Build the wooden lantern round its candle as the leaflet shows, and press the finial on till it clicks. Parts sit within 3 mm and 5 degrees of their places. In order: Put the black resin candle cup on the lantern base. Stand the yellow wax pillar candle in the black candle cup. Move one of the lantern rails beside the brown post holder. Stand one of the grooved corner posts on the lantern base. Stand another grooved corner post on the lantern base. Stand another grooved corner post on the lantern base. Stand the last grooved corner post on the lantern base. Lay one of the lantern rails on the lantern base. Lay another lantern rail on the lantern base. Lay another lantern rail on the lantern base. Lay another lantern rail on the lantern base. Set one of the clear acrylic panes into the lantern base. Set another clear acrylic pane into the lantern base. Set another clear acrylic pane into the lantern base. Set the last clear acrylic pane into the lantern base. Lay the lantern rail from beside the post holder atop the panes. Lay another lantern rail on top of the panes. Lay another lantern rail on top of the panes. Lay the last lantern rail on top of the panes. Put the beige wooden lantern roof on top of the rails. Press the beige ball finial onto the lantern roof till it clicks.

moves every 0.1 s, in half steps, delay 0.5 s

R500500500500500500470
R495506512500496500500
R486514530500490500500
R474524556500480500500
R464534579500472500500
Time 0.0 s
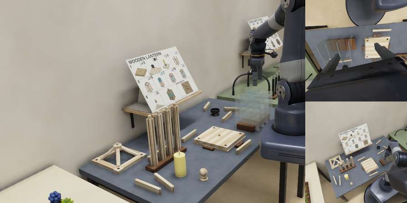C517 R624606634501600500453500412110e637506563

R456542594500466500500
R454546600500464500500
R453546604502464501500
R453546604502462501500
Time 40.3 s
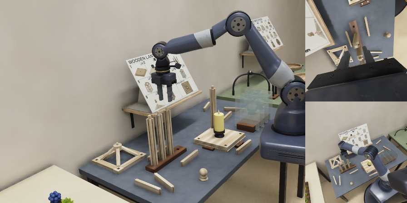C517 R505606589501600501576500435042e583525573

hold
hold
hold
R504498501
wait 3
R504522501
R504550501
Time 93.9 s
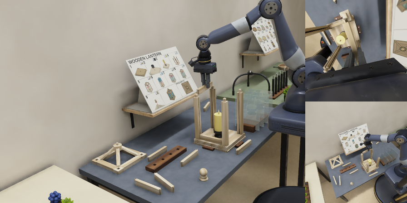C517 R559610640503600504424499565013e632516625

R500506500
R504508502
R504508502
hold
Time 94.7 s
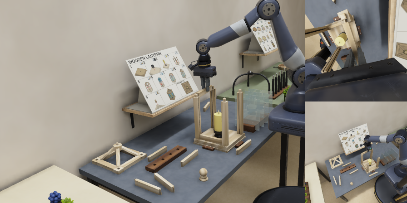C517 R559613640503600504424499565013e631516626

R502544501496500500500
R504566502492500498500
R504582502491500500500
R502588501493500501500
R503588499
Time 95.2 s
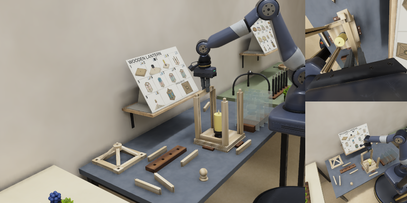C517 R559615640502600503424500565013e630517626

R502588501
R502588501
R504588502
R504584502
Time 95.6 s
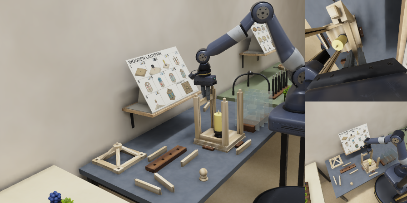C517 R559630640503600498424504565013e621522629

R502576501
R502566501
R502548501
R502530501
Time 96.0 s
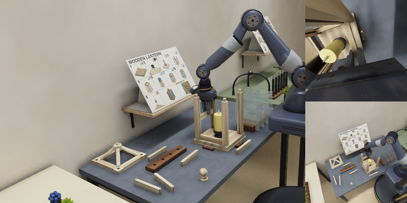C517 R558653640504600497424504564013e611531631

R503514499
hold
hold
R503504499498500499513
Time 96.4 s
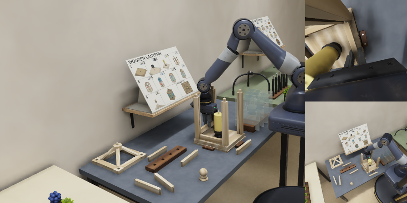C517 R558667640504600497424504564013e603540633

hold
hold
hold
hold
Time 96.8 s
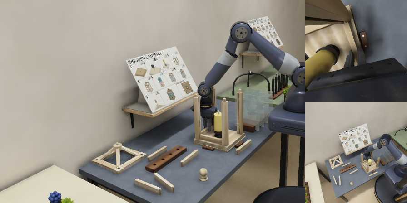C517 R558669640503600498424504565013e602541633

hold
R502500501
hold
hold
hold
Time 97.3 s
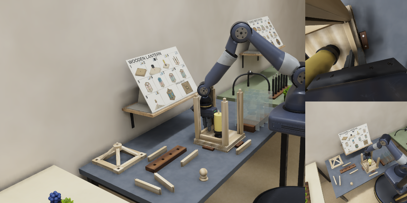C517 R558669640503600497424504565014e602541633

R499476502500500500514
R494450508
R475430526
R457420539
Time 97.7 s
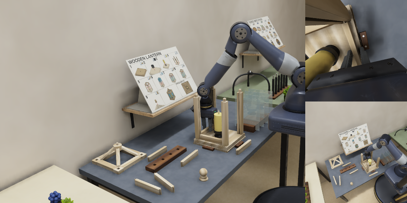C517 R558670640503600497424505565026e602541633

R456420538
R464420535
R474410538
R487400547
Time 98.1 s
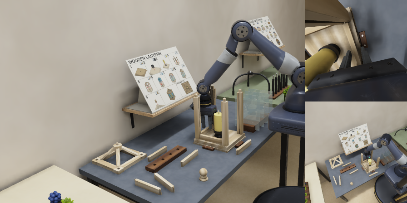C517 R556660643503600497424504565040e605537633

R521412565502498501500
R555436580502496501500
R574456592500494500500
R577466596500492500500
